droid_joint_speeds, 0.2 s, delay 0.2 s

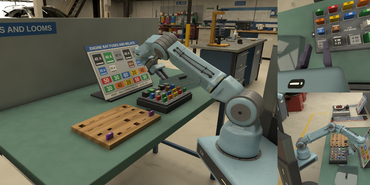R joints 48 58 -40 63 -53 144 -96, 232 -488 101, -53 56 -64, 72 69 0, 33. Torso joints 480. Base. Camera 576 676 429, -16 -93 -33, -99 17 0

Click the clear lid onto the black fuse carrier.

[0.06, -0.33, 0.09, 0.41, 0.67, -1.51, 0.20, 0.54, 0.013, 0.000, 0.000, 0.00]
